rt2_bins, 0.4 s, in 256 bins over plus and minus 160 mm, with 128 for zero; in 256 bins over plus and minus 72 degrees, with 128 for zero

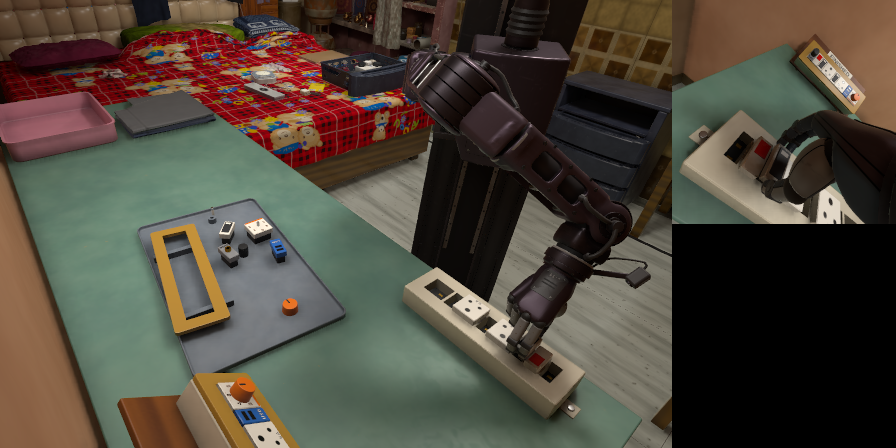R 491 74 66, -1 0 -100, 81 -59 -1, 40, tips 13 13 104, 20 66 105, 5 66 105, -8 36 47, -18 35 43. Base. Camera 976 -115 568, -79 -20 -58, -27 96 4

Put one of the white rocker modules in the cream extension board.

0 128 128 119 130 128 127 174 128 128 128 128 128 128 128 128 128 128 128 128 128 128 128 128 128 128
